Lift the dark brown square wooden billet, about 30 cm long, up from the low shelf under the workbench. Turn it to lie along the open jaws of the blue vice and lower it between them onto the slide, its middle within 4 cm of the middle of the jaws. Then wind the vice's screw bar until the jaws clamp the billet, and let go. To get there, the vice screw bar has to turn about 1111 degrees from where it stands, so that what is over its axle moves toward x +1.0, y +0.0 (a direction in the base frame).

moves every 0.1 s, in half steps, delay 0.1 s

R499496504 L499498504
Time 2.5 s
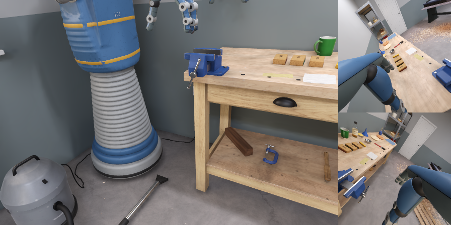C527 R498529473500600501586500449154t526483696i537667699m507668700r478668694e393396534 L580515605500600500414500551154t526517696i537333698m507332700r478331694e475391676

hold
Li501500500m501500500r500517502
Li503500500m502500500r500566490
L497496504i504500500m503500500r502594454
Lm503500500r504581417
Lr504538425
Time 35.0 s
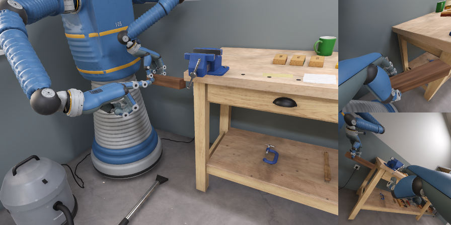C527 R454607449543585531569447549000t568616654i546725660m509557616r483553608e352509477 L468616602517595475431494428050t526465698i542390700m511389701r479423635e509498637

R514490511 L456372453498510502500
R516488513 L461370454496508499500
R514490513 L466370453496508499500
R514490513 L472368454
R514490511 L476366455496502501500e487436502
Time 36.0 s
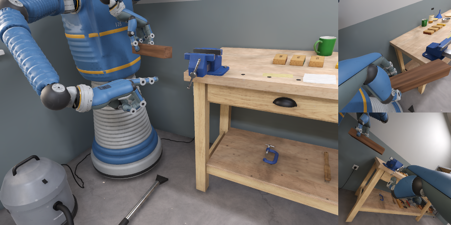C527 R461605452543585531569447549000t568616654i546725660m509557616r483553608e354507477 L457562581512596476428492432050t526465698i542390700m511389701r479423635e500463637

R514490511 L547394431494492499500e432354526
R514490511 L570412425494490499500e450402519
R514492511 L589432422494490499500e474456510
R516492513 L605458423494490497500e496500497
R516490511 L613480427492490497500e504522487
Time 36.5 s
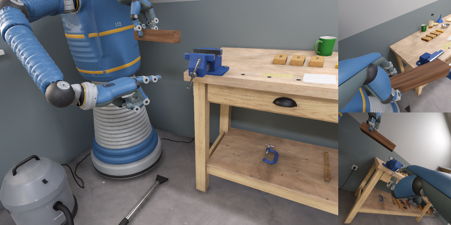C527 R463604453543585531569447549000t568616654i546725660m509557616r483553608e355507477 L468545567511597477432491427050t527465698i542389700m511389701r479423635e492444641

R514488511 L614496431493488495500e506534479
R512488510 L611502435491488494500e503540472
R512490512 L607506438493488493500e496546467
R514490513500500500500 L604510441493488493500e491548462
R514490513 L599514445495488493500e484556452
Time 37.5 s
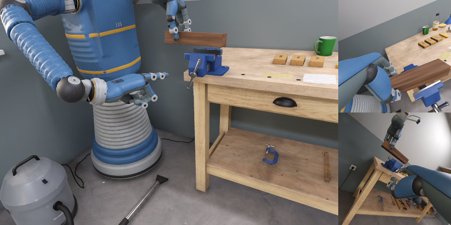C527 R471603456543585531569447549000t568616654i546725660m509557616r483553608e357505477 L511548538514598483448492415050t527465698i542389700m511389701r479423635e488463627

hold
hold
hold
hold
hold
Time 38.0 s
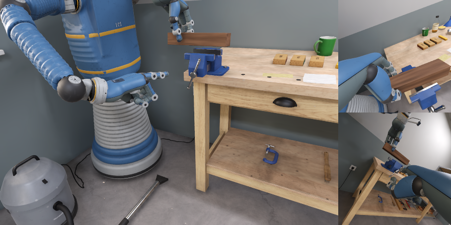C527 R471602457543585531569447549000t568616654i546725660m509557616r483553608e357505477 L513549537516597481448492415050t527465698i542389700m511389701r479423635e489462628

L499496506
L501496506
L501496506
hold
hold
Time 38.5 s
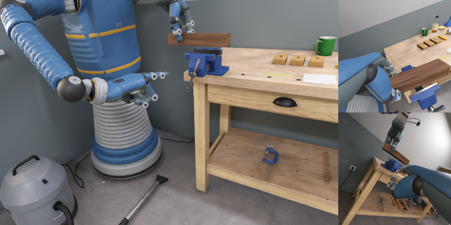C527 R471602457543585531569447549000t568616654i546725660m509557616r483553608e357505477 L513549537516597481448492415050t527465698i542389700m511389701r479423635e489463628

hold
R512492510 L496506501503496496500
R529490519 L496520499505494495500
R551486532 L494540497507492495500
R562486540 L496552497505494493500e478588453
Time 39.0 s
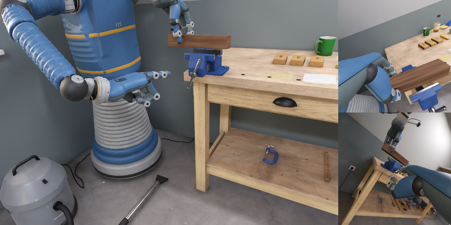C527 R475602459543585531569447549000t568616654i546725660m509557616r483553608e359505477 L513553537517597485450495413050t527465698i542389700m511389701r479423635e486467624

R569484547 L498556502505496495500e493600462
R566484550 L499554504503498494500e503604474
R563484556498500500500 L501546508e502586478
R555488557 L501538508501500496500e497574483
R547490555 L501530508e495558485
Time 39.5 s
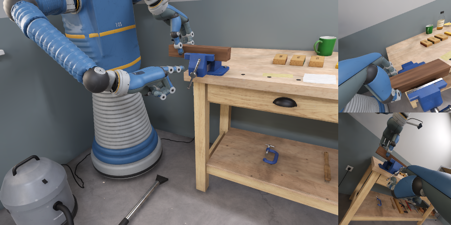C527 R490600469542585531570448549000t568616654i546725660m509557616r483553608e366503477 L513565537519598490452500412050t527465698i542389700m511389701r479423635e488484620

R541490552 L501520508e491546484
R536492549e533508508 L499518508498500498500e488534486
R528496548 L499514506
R523492541 L499506504
R516494533 L499506506
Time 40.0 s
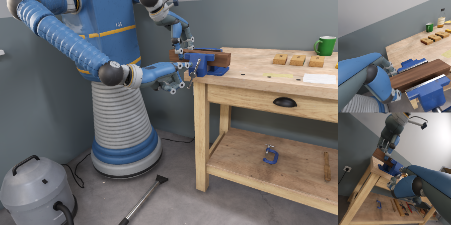C527 R498599479543585530570448549000t568616654i546725660m509557616r483553608e369501478 L514570537518598491452501412050t527465698i542390700m511389701r479423635e488490620

hold
Lr500495506
R499496504
Lr500495506
Lr500495506
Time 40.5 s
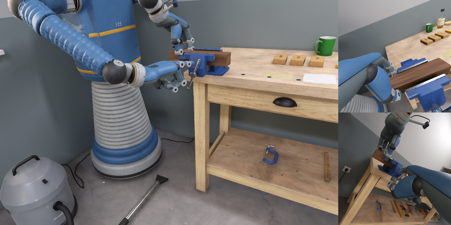C527 R499599481543585530569447549000t568616654i546725660m509557616r483553608e369501478 L513571537519598491452501412050t527465698i542390699m512389701r479419639e489490620

Lr500495506
Lr500494506
R507494497
R524494488
R547502476
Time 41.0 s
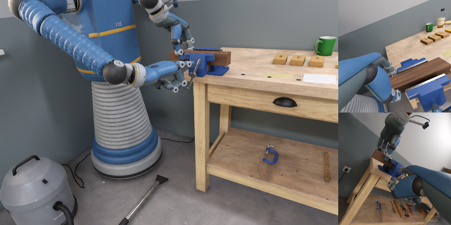C527 R501599480543585530569447549000t568616654i546725660m509557616r483553608e371501478 L514571537519598491452501412050t527465698i542390699m511389701r479412646e489490620

R567520467500500500500 Lr500504502
R571546466 Lr500505501
R564572469 Lr500505501
R542594481499506504500 Lr500504501
R515606497 Lt502470493m499515495r500503502
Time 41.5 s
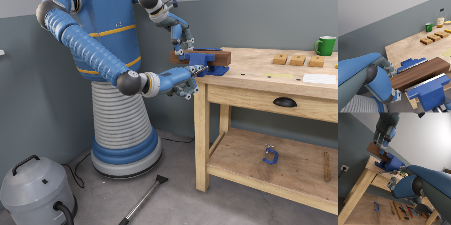C527 R512606473544583533566445551001t568616654i552728655m509557616r483553608e388512483 L513571538519598491451501413050t528467699i542391699m511391701r479415648e489490620

R483606515i496500500 L497494504i499511497m499514495r500501503
R454596530
R429574542
R411544553
R407506556
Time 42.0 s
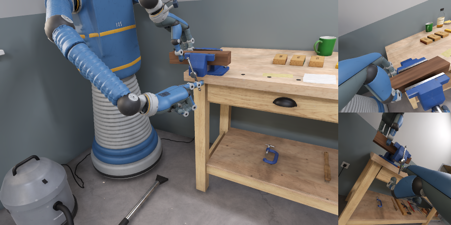C527 R505626478544584533569445546001t568616654i542728656m509557616r483553608e386523484 L513571537519598491451501413050t528467699i542391699m511391701r479416650e489490620

R408470559 L499494506
R422436551
R442410540
R471394525
R503388507
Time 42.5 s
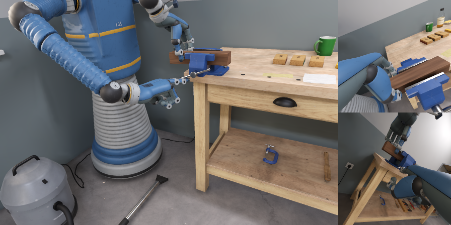C527 R491617486543586529572448547000t568616654i542723662m509557616r483553608e366511478 L513571537518598491451501413050t528467699i542391699m511391701r479416650e489490620

R532396490
R560412472
R578438461
R594468454
R594502452
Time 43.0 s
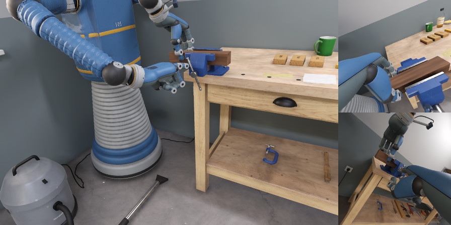C527 R502600481543585531568447551000t568616654i552723662m509557616r483553608e373502478 L513571537518598491451501413050t528467699i542391699m511391701r479416650e489490620

R587536455
R567566465t499500501
R545590478
R515604495
R488610512
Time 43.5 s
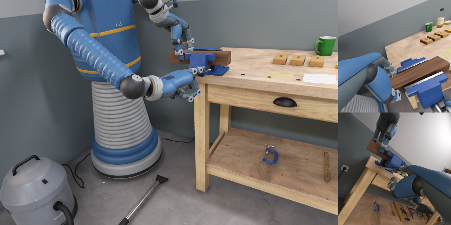C527 R514609474544583534565444551003t567616655i552731652m509557616r483553608e392516485 L513571537519598491451501413050t528467699i542391699m511391701r479416650e489490620

R458602529
R432584541
R414552550
R405516556
R409474557
